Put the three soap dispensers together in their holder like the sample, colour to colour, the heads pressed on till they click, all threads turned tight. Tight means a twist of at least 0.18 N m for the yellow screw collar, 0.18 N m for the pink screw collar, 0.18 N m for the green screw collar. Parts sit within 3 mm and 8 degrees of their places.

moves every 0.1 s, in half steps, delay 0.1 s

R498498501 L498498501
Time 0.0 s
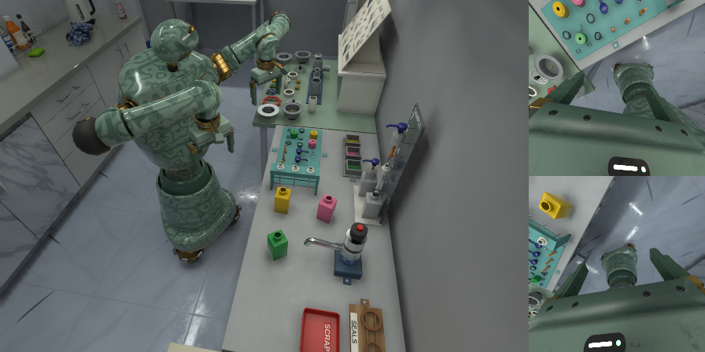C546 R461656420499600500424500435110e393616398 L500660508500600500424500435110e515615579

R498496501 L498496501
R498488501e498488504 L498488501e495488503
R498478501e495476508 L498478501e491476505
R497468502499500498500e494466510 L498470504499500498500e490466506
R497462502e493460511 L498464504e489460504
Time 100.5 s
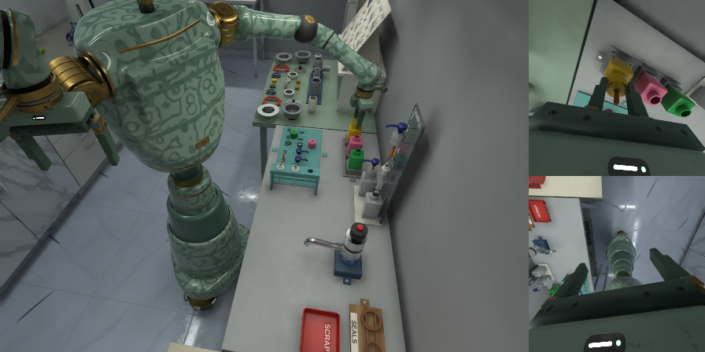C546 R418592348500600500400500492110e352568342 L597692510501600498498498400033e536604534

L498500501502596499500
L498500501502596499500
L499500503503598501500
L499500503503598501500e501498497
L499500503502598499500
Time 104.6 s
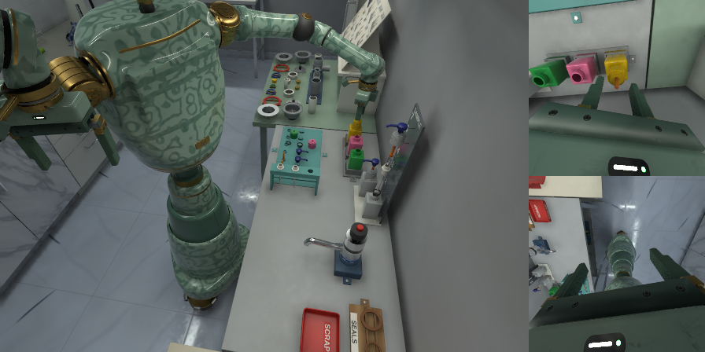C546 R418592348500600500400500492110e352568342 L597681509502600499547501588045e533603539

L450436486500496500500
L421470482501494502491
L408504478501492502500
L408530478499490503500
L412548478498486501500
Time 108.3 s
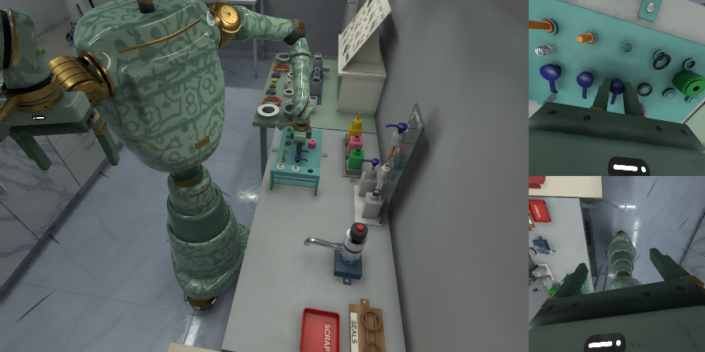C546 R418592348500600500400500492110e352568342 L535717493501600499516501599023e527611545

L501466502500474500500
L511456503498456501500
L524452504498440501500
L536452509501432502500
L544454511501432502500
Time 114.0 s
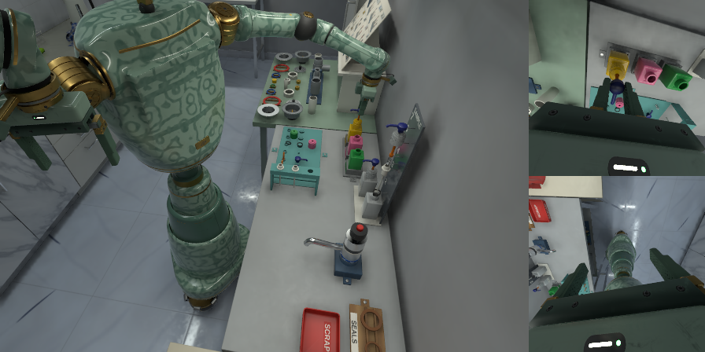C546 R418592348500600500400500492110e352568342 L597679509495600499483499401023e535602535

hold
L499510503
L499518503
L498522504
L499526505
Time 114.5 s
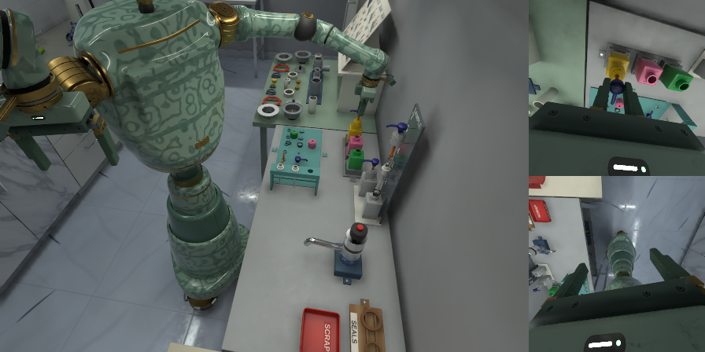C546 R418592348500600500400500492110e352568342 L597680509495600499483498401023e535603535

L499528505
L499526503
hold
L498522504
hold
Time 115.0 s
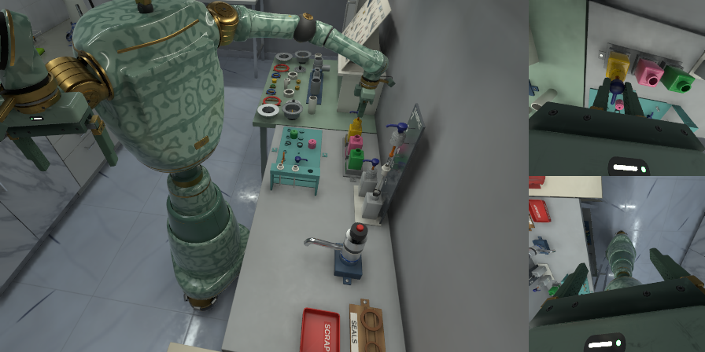C546 R417592348500600500400500492110e352568342 L597681510496600499483498401023e535604535

hold
L498516504
L499510503
L500504500
L500500500501500502512
L500498500500500500500
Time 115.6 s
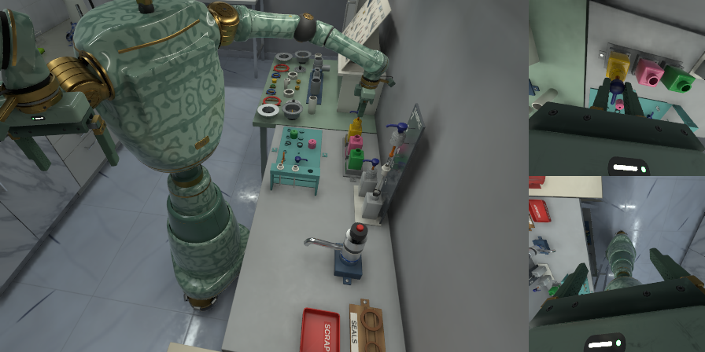C546 R418592348500600500400500492110e352569342 L597681510495600499483498401023e535603535

hold
hold
hold
hold
hold
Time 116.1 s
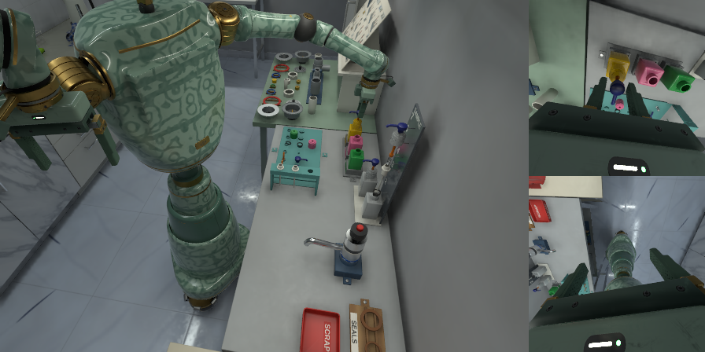C546 R418592348500600500400500492110e352568342 L597681510495600499483498401035e535603535

L500486500
L497468499
L488442500
L477430500e486460539
L445458498
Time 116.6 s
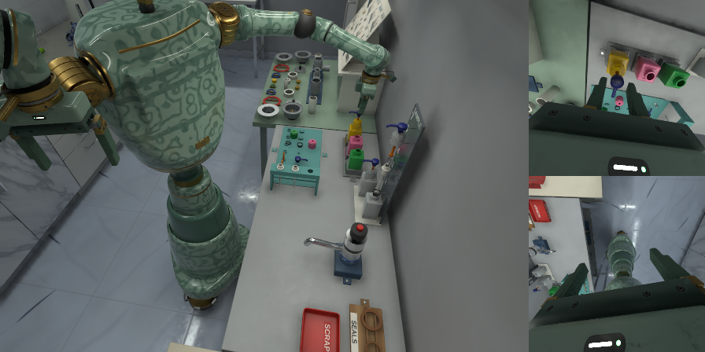C546 R418592348500600500400500492110e352568342 L597676509495600499483498401035e534600538

L414500496500500500500
L402532496499500498500
L405550496
L408560494499500498500
L413564494
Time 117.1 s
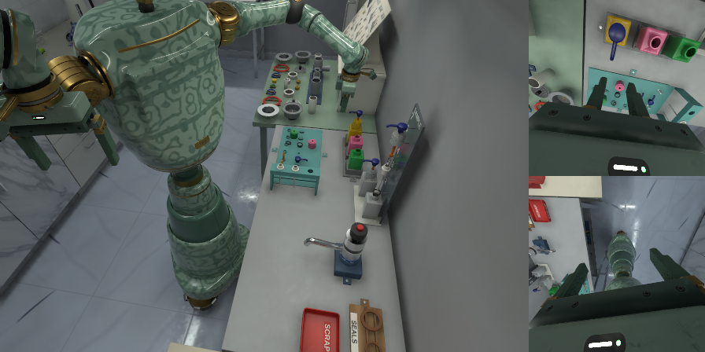C546 R418592348500600500400500492110e352568342 L575675508497600499483499401035e525594553

L414566496499500498500
L417568498499500498500
L421570496499500498500
L424572497499500498500
L428572496499500498500
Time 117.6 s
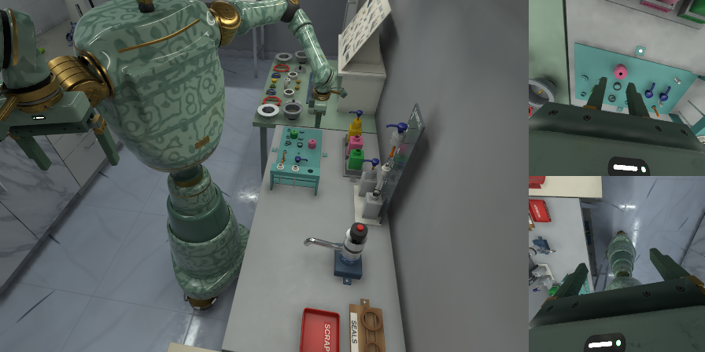C546 R418592348500600500400500492110e352568342 L554691507499600499483499401035e521595557

L438566497499500498500
L457548498
L476530498
L488516500
L498504501
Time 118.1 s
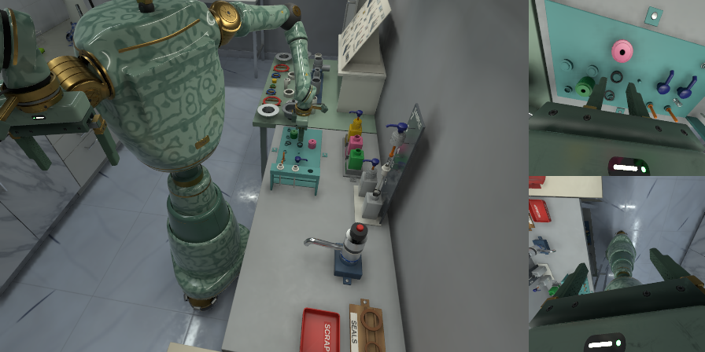C546 R418592348500600500400500492110e352568342 L537709506500600498484498401035e523601554

hold
hold
L501524502
L503546501
L500538500
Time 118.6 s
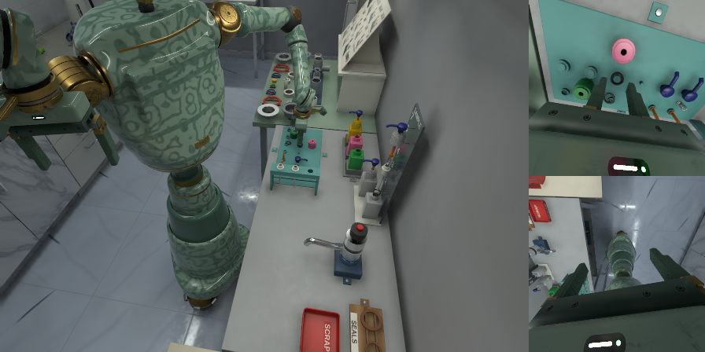C546 R418592348500600500400500492110e352568342 L537713506500600498484498401035e523602553

L500520500
L498510501
hold
hold
L502500499501500497487
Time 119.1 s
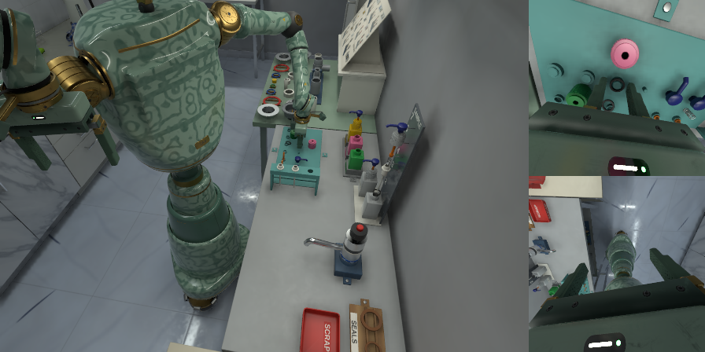C546 R418592348500600500400500492110e352568342 L537718506500600498484498401035e524606551

hold
L500498500500502500500
hold
hold
hold
L498486501
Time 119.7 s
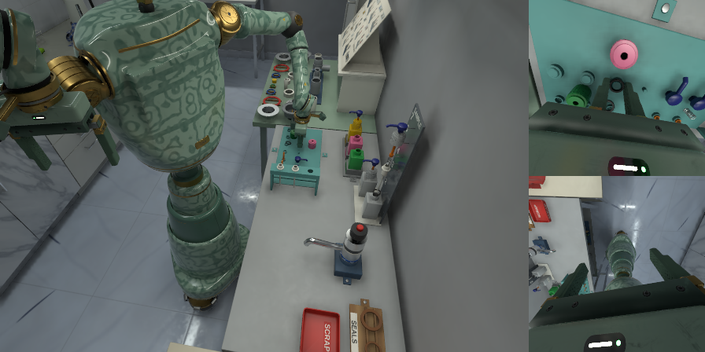C546 R418592348500600500400500492110e352568342 L537718506501600498483499401026e524606551

L500468500
L505442497
L515422494
L538420486
L564430478499498503500
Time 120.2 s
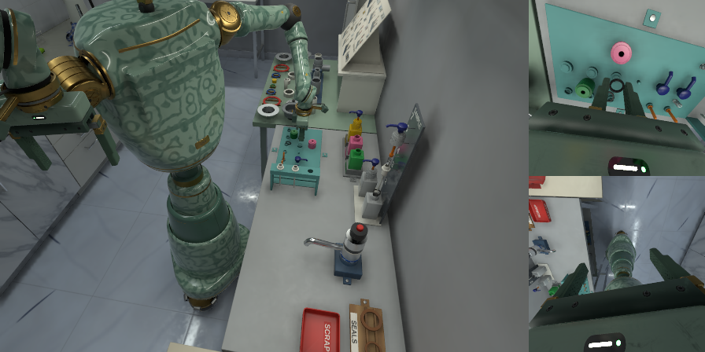C546 R418592348500600500400500492110e352568342 L539706505502600498483499402026e522599555

L583444471
L594456470
L597466468e530510461
L599474467
L600480468
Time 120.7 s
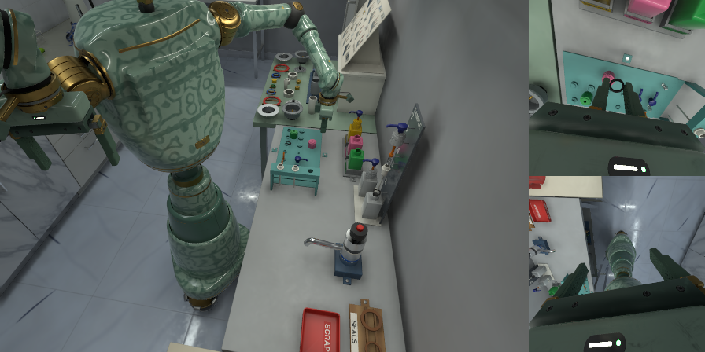C546 R418592348500600500400500492110e352568342 L562691498500600498483498401026e526598551

L598488469
L595494469
L586502472
L560508480
L536510490
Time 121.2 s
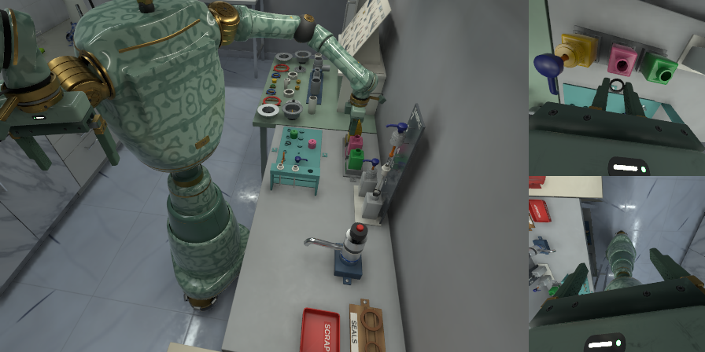C546 R418592348500600500400500492110e352568342 L588688490500600498483498401026e536605533

L515508498
L503504501
hold
hold
L498508501
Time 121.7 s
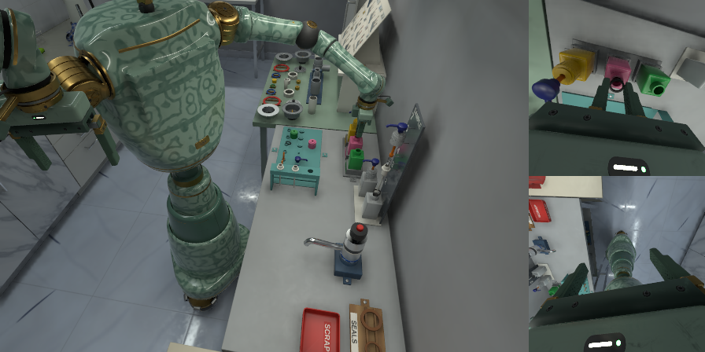C546 R418592348500600500400500492110e352568342 L593690488501600498483499401026e537607527

L498514501
L498514501
L498510501
L500506500
hold
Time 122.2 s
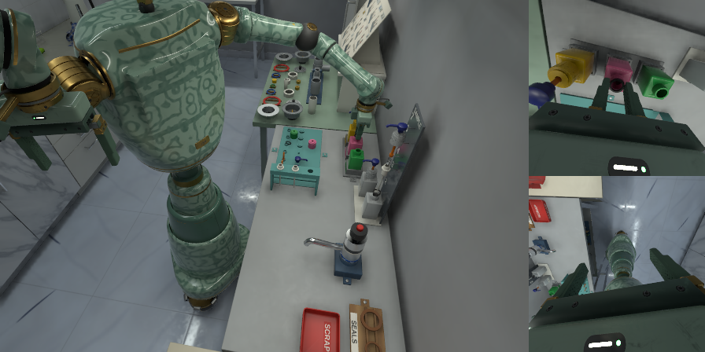C546 R418592348500600500400500492110e352568342 L593693488501600498483499401026e537608527

hold
hold
L498498501500500500510
hold
hold
hold
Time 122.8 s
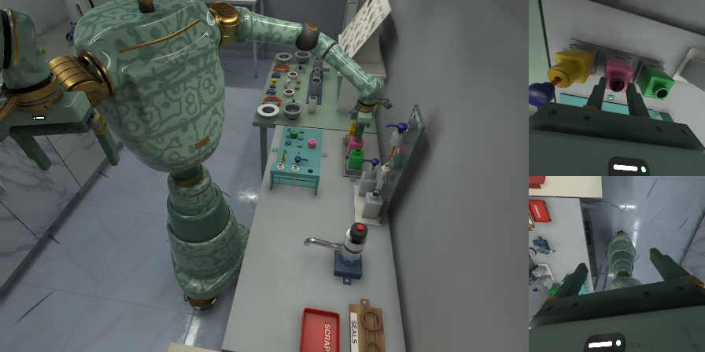C546 R418592348500600500400500492110e352568342 L593693488501600498483499401036e537608526

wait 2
L500486500
L492474495
L469470479
L442472462
L424478450e497478523
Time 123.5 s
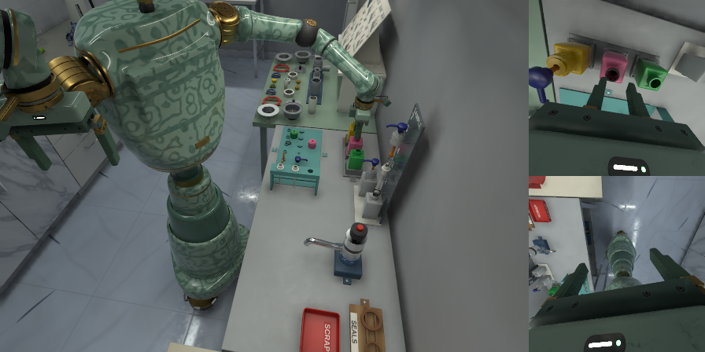C546 R418592348500600500400500492110e352568342 L588688485501600498483499401036e537606529

L416486445500500500492e498482515
L412490443
L411494441
L411496441
L411498441
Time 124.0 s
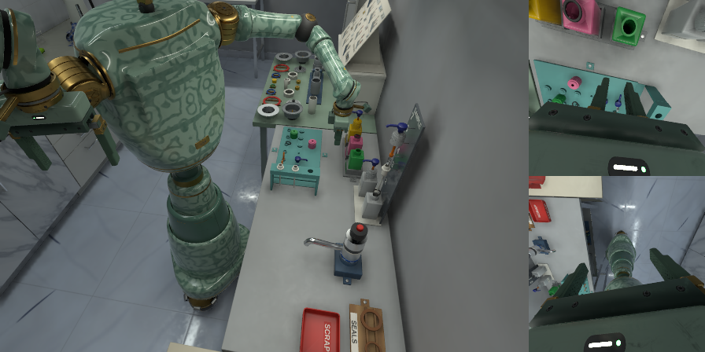C546 R418592348500600500400500492110e352568342 L565684469502600498483499401028e536603533

L413498440
L414500442
L414502442500500500500
L414504442
L419506446e509512445
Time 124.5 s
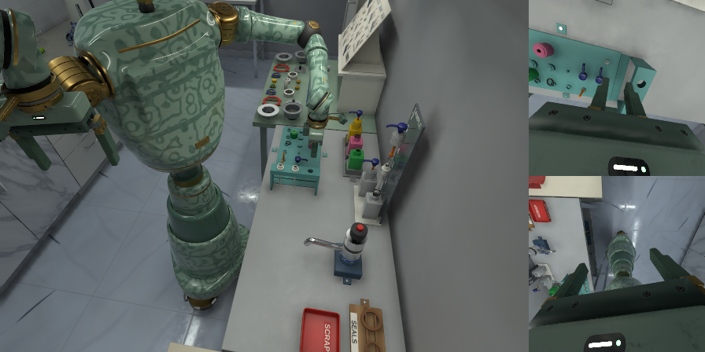C546 R418592348500600500400500492110e352568342 L540684453501600499483499401028e538606524

L427510453
L449512465
L470510481
L486506492
hold
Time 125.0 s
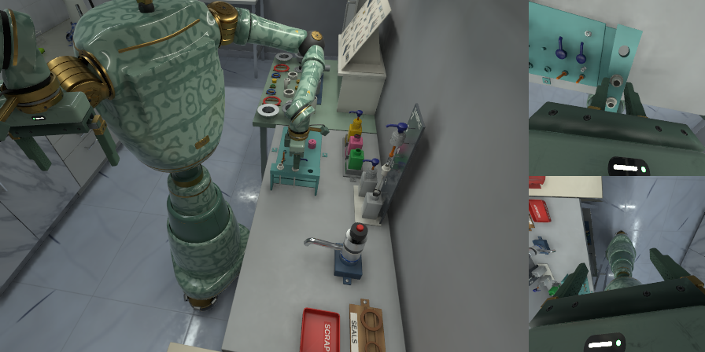C546 R418592348500600500400500492110e352568342 L526687443501600499484499401028e540609512

hold
hold
L499506503
L498514504
L497520502
L498522501
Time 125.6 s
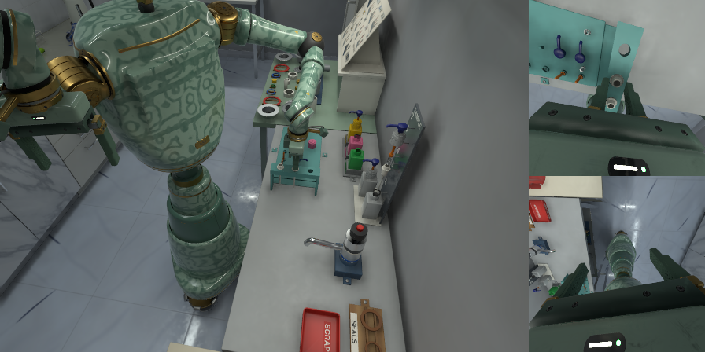C546 R418592348500600500400500492110e352568342 L526689443501600499484499401028e540611512

L500514500
L500506500
hold
hold
L501498502500500500482
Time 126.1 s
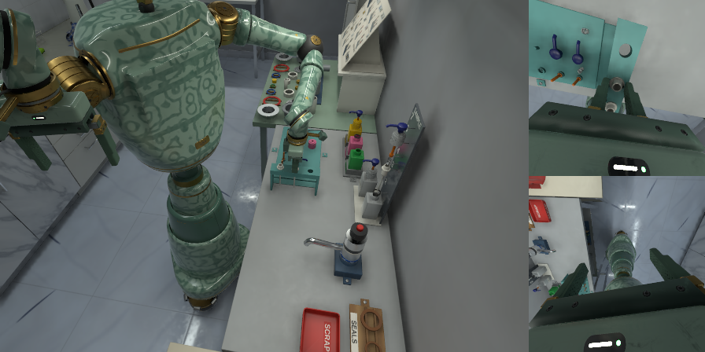C546 R418592348500600500400500492110e352568342 L525692443501600498484499401028e539612511

hold
L500498500
hold
hold
hold
L500488500500500500504
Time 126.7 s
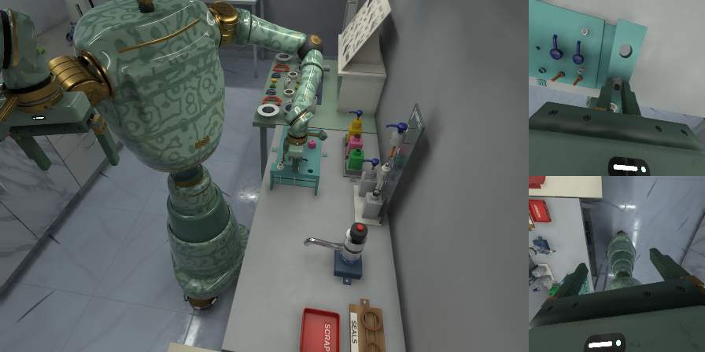C546 R418592348500600500400500492110e352568342 L525692443501600499484499401017e539612511

L500470500
L500444500
L497422499
L497408499500500500500
L500400500
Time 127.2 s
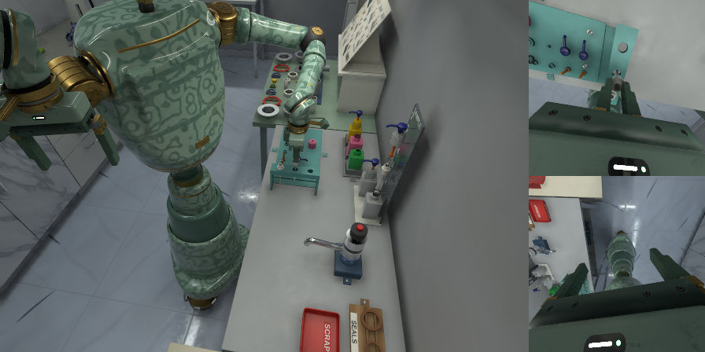C546 R418592348500600500400500492110e352568342 L525681443501600498483498401017e541606513

L507398503
L515404510
L540428528
L566454544
L581476554
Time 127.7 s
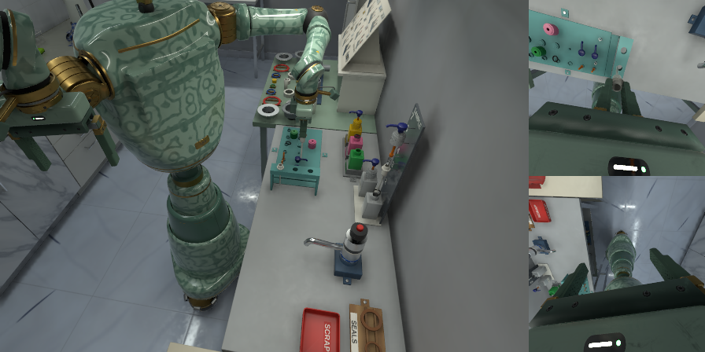C546 R418592348500600500400500492110e352568342 L532654448501600498483498401017e542593519

L586490558
L586500558500500500500
L583504557
L583508557
L583510557
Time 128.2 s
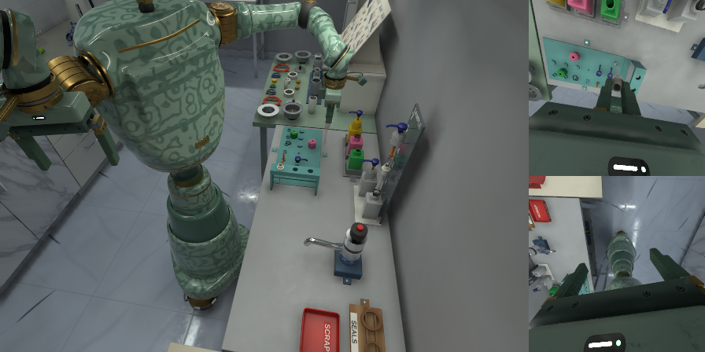C546 R418592348500600500400500492110e352568342 L555653463501600498483498401017e537591534

L585514556
L585516556
L582518556
L581520557502500499500
L577522552
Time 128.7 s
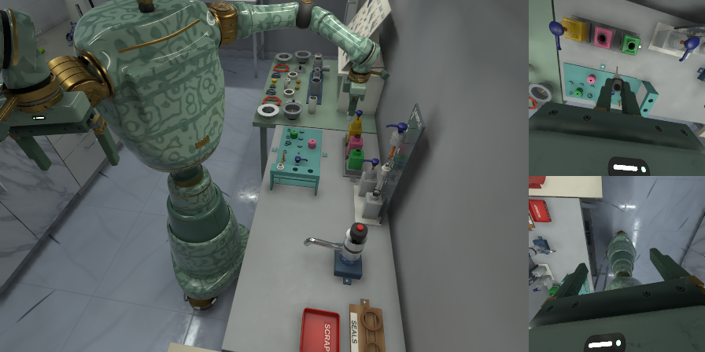C546 R418592348500600500400500492110e352568342 L579658479501600498483498401017e535593538

L568524543
L546522531
L526518517
L510508506
L502502499500500500500
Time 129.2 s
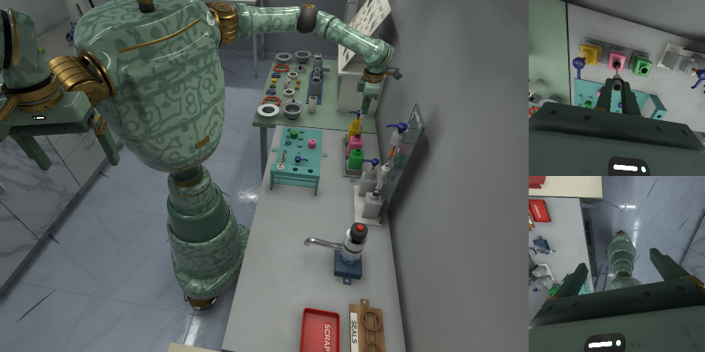C546 R418592348500600500400500492110e352568342 L593663488501600498483499401017e536596535

hold
hold
L498534501
L499570503
L501586502
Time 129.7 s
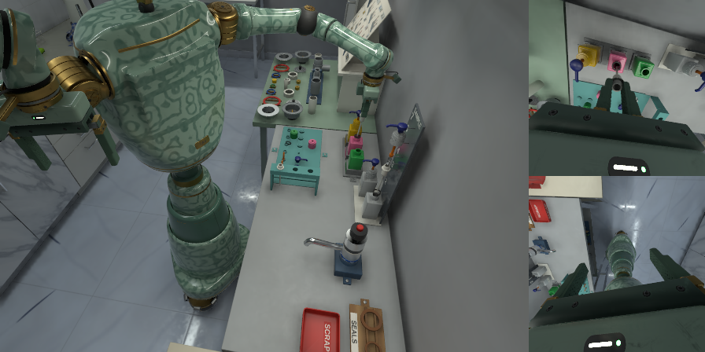C546 R418592348500600500400500492110e352568342 L592669488500600499483499401017e536597534

L500586500
L500572500e502524480
L498556501
L497538499
L498526501
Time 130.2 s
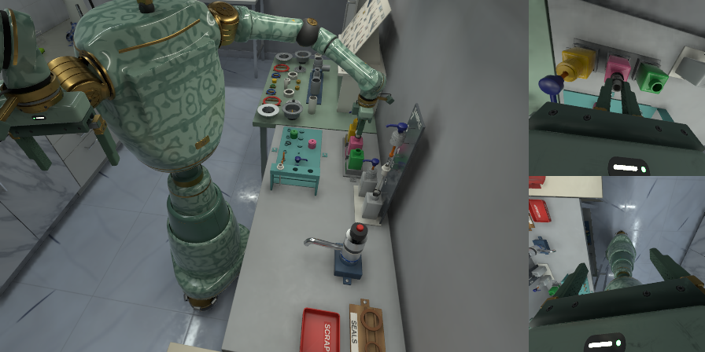C546 R418592348500600500400500492110e352568342 L592689488501600498483499401017e537605528

hold
L500502500
hold
hold
L498498501500500500511
hold
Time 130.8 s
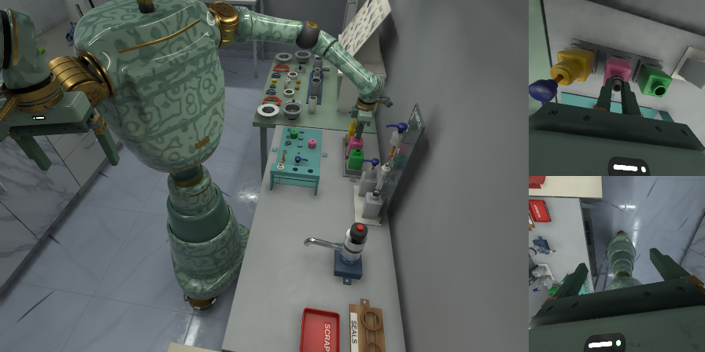C546 R418592348500600500400500492110e352568342 L593691488501600498483498401017e537607527

hold
L500500500
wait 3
L500486500
L495472499
L475458494
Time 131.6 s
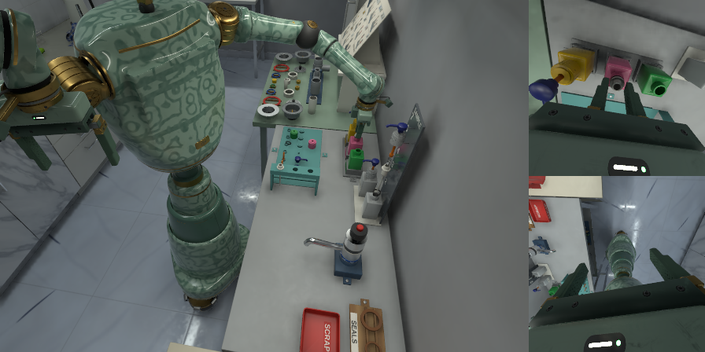C546 R418592348500600500400500492110e352568342 L593690488501600498483498401028e537606528

L450456486
L425476480
L407498474500500500493
L401516471
L401526471
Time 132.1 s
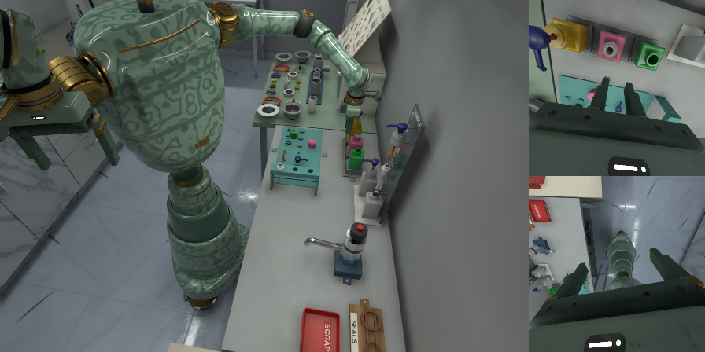C546 R418592348500600500400500492110e352568342 L577683484502600498483499401024e534601538

L401530471
L404532471
L405536473
L406538472500500500500e503516486
L407540474
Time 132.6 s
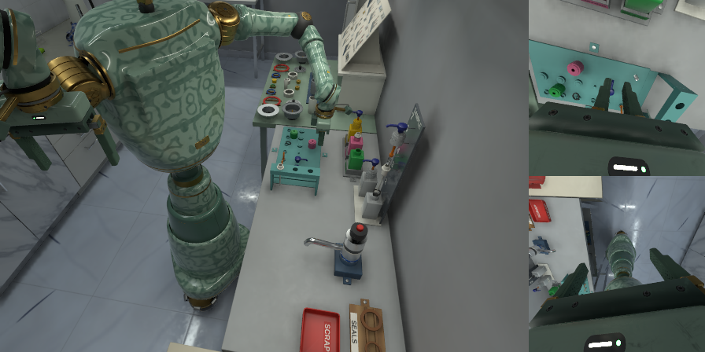C546 R418592348500600500400500492110e352568342 L553690476501600498483499401021e533604540

L410542474
L416544476
L427542479
L450534486
L473522493
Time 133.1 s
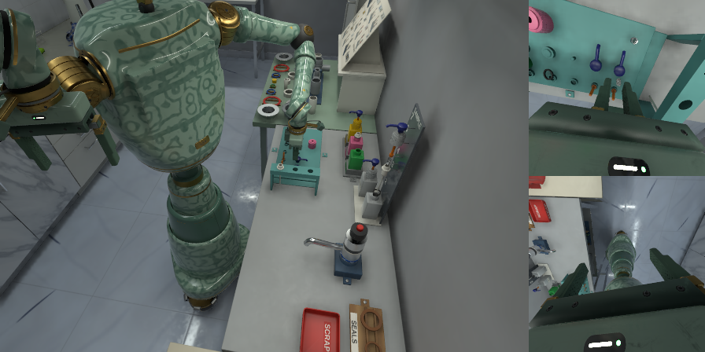C546 R418592348500600500400500492110e352568342 L526703468501600499484499401021e533612532

L487512498
hold
hold
hold
L498500501
L497506499
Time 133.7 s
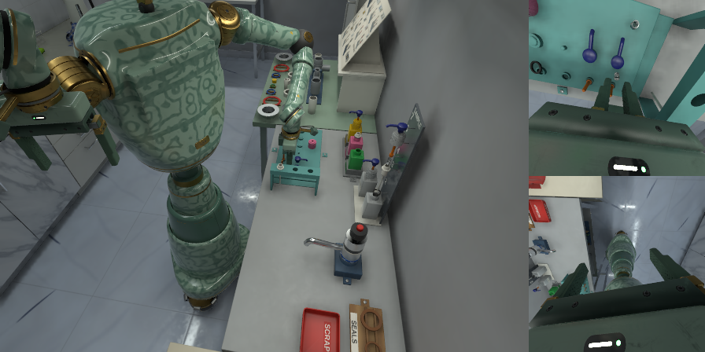C546 R418592348500600500400500492110e352568342 L522706467501600499483499401021e533615531

L497522499
L498536501
L501536502
L501530502
L500518500
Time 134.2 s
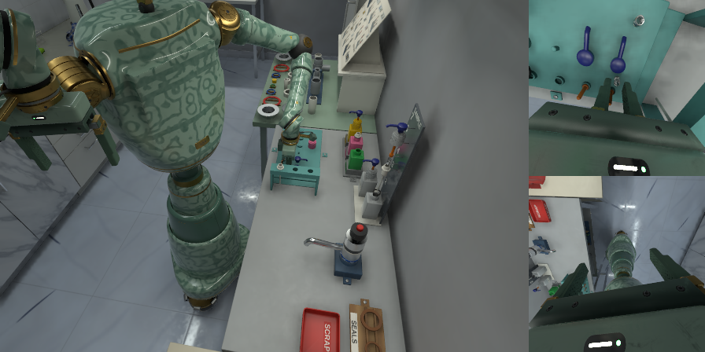C546 R418592348500600500400500492110e352568342 L522714468500600499484499401021e532618529

hold
hold
L500500500499500498487
hold
hold
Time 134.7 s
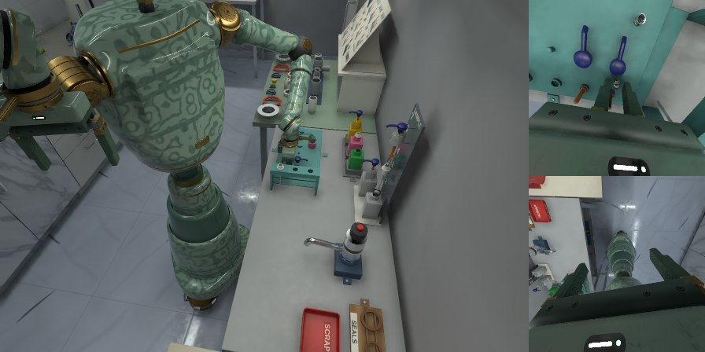C546 R418592348500600500400500492110e352568342 L522716467501600498484498401010e532620528

hold
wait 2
L500484500
L501466502
L505440501
L515420505
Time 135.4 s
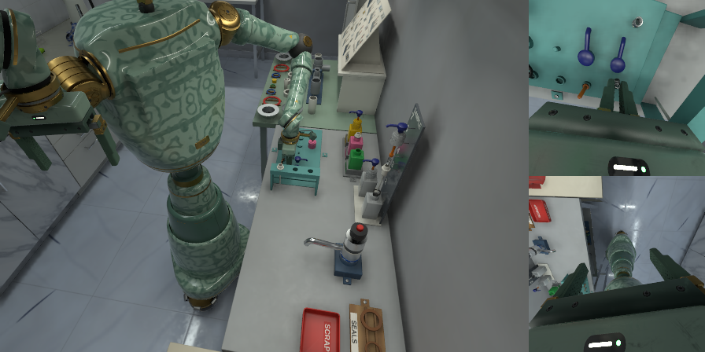C546 R418592348500600500400500492110e352568342 L522710468501600498483498401010e532618529

L545426513
L578442521501500502500
L594454528
L599460529
L599464529
